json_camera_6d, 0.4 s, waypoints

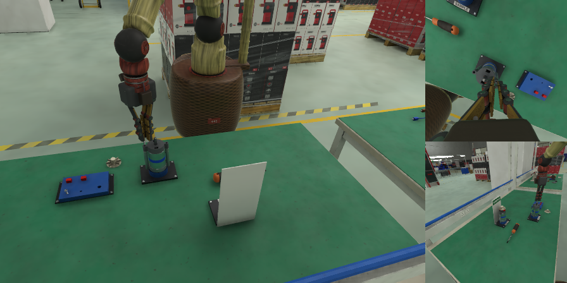R -217 -23 846, -4 80 60, -73 39 -57, 7. Base. Camera 677, 4 -80 -60
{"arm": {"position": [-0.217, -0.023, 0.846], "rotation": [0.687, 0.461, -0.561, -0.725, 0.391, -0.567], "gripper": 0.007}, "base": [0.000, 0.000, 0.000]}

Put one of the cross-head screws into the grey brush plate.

{"arm": {"position": [-0.216, -0.021, 0.845], "rotation": [0.687, 0.462, -0.561, -0.725, 0.390, -0.567], "gripper": 0.000}, "base": [0.000, 0.000, 0.000]}
